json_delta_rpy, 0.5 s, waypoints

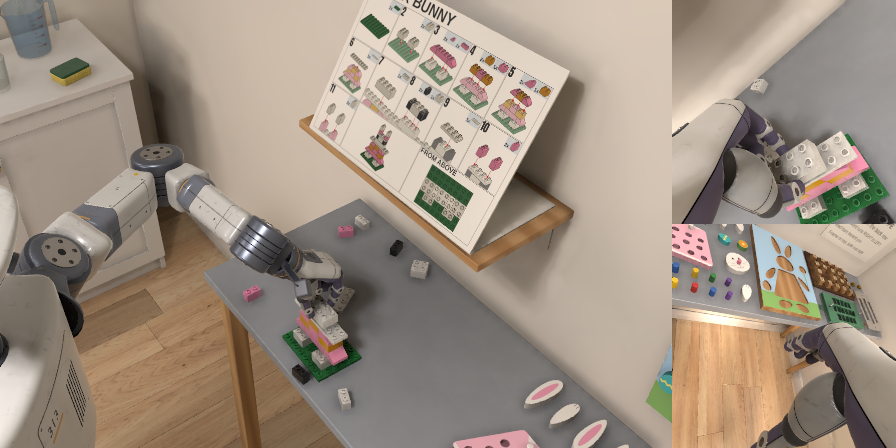R 444 -238 1027, 0 0 -100, 100 0 0, 96, tips 15 -12 123, 21 106 124, 4 106 125, -13 107 122, -28 104 102. L 477 324 916, 0 0 -100, -86 -51 0, 15, tips 15 -25 124, 15 -65 125, 6 -45 63, -10 -43 56, -22 -41 51. Base. Camera 449 -612 1944, 4 75 -66, 100 -6 0

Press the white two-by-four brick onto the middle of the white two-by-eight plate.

{"right": {"position": {"x": -0.1, "y": 0.1, "z": 0.0}}, "left": {"position": {"x": -2.0, "y": 0.3, "z": -3.3}, "rotation": {"roll": -0.1, "pitch": -0.1, "yaw": 0.0}, "grip": 0.00, "thumb": {"thumb_x": 2.0, "thumb_y": -23.8, "thumb_z": -7.0}, "index": {"index_x": 4.1, "index_y": 22.6, "index_z": -8.0}, "middle": {"middle_x": 0.0, "middle_y": -0.1, "middle_z": 0.0}, "ring": {"ring_x": -0.1, "ring_y": -0.3, "ring_z": -0.2}, "little": {"little_x": 0.4, "little_y": 0.0, "little_z": 0.0}}, "base": {"forward": -0.1, "left": 0.0, "turn_left": 0.0}}
